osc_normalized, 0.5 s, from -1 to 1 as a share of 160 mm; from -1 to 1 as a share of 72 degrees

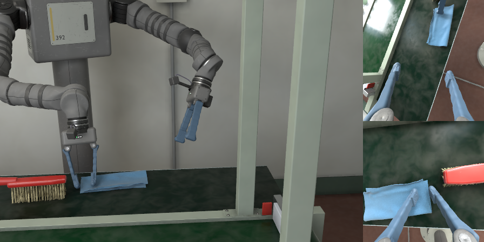R 686 -133 18, 30 -4 -95, -25 -97 -4, 30. L 746 177 127, 29 -47 -83, -90 17 -41, 124. Camera 1919 -401 649, -85 41 -34, 44 90 -1

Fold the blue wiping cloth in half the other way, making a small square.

[0.014, 0.054, -0.024, 0.028, -0.007, -0.001, 1.00, -0.001, 0.003, 0.000, 0.000, 0.000, 0.000, -1.00]
